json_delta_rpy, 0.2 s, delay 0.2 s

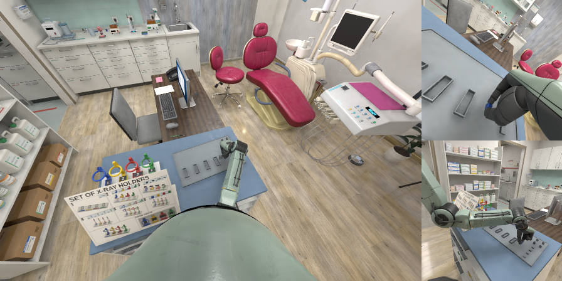R 685 -74 43, 0 0 -100, 94 33 0, 1, tips 19 41 148, 21 70 150, 8 53 84, -13 49 74. Base. Camera 107 2 895, 64 2 -77, 3 -100 0

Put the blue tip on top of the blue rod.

{"arm": {"position": {"x": -11.2, "y": 46.9, "z": 26.2}, "rotation": {"roll": 0.1, "pitch": -0.2, "yaw": -0.6}, "grip": 0.00, "middle": {"middle_x": 0.0, "middle_y": 0.1, "middle_z": -1.6}, "ring": {"ring_x": 0.0, "ring_y": 0.3, "ring_z": -1.9}}}
